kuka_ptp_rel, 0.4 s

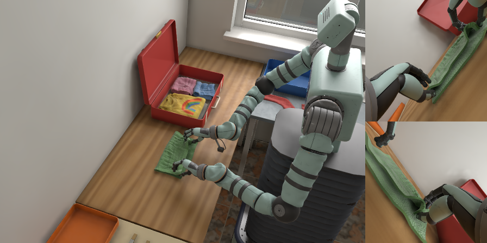R joints 49 9 -77 71 -12 -75 114, 529 57 27, 57 0 -82, 80 21 56, 18, tips 11 23 104, 17 54 105, 4 54 105. L joints 7 34 -28 96 -28 -28 72, 511 248 26, 58 1 -82, -81 18 -57, 17, tips 13 -24 104, 18 -54 105, 3 -54 105. Torso joints 250. Base. Camera 222 1170 1171, 22 -71 -67, -94 -33 4

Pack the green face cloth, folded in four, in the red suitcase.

R: PTP_REL {A1 -3.11, A2 1.82, A3 0.41, A4 6.36, A5 -0.28, A6 -3.97, A7 -1.06}
R: GRIP(25.6)
R: SET_thumb({thumb_x 0.6, thumb_y -3.3, thumb_z 0.0})
R: SET_index({index_x 0.0, index_y 3.9, index_z -0.1})
R: SET_middle({middle_x 0.0, middle_y 3.0, middle_z 0.0})
L: PTP_REL {A1 -3.11, A2 1.63, A3 -0.33, A4 4.02, A5 -1.14, A6 -1.49, A7 1.94}
L: GRIP(25.3)
L: SET_thumb({thumb_x -0.1, thumb_y 2.7, thumb_z -0.1})
L: SET_index({index_x 0.0, index_y -4.0, index_z 0.0})
L: SET_middle({middle_x 0.0, middle_y -3.3, middle_z 0.0})
